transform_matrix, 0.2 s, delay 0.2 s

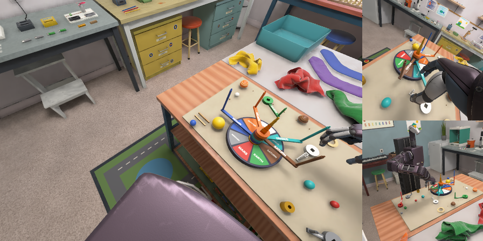R 470 -234 146, -27 6 -96, 25 97 -1, 56, tips 13 5 105, 20 73 105, 5 74 105, -8 34 55, -18 33 50. Base. Camera 107 39 514, 43 32 -85, 59 -80 0
matrix: -0.931 0.251 -0.266 0.470 0.243 0.968 0.064 -0.234 0.273 -0.006 -0.962 0.146; gripper: 0.056; thumb: 0.013 0.005 0.105; index: 0.020 0.073 0.105; middle: 0.005 0.074 0.105; ring: -0.008 0.034 0.055; little: -0.018 0.033 0.050
base: 0.000 0.000 0.000

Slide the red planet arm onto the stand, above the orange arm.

matrix: -0.931 0.251 -0.265 0.470 0.243 0.968 0.064 -0.234 0.273 -0.005 -0.962 0.147; thumb: 0.013 0.006 0.105
base: -0.001 -0.002 -0.150
